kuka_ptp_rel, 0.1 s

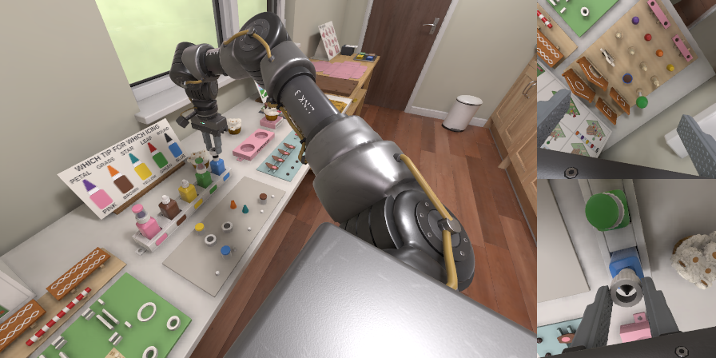R joints 114 30 -142 58 -67 37 -162, 635 -453 127, 0 0 -100, 99 14 0, 31. L joints 156 37 -132 115 -75 46 -159, 421 321 332, 0 0 -100, -72 69 1, 110. Torso joints 676. Base. Camera 101 -66 553, 45 -59 -67, -79 -61 0

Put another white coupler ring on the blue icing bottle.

R: PTP_REL {A1 -0.41, A2 -0.03, A3 -0.06, A4 -0.34, A5 0.29, A6 0.00, A7 -0.06}
R: GRIP(25.2)
